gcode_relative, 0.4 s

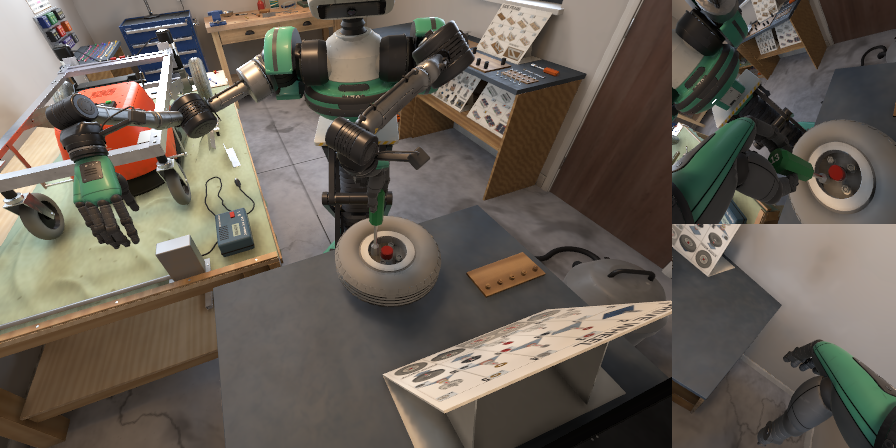R 584 -436 281, 0 0 -100, 89 46 0, 95, tips 15 -8 124, 21 102 126, 4 102 125, -12 103 122, -27 100 104. L 490 61 256, 1 -1 -100, 96 -27 1, 25, tips 15 -27 124, 24 -68 125, 6 -66 125, -10 -43 56, -22 -42 51. Base. Camera 1016 49 690, -72 -11 -69, -8 99 -7

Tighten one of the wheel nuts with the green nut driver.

T1 G91 G1 X0.0 Y0.0 Z0.0 A0.0 B0.0 C0.0 S95.4
T2 G91 G1 X0.0 Y0.2 Z-0.1 A0.1 B0.3 C22.5 S30.8
T2 M100 (thumb) -0.3 6.1 0.5
T2 M100 (index) 0.1 -6.1 0.1
T2 M100 (middle) 0.0 -5.2 0.2
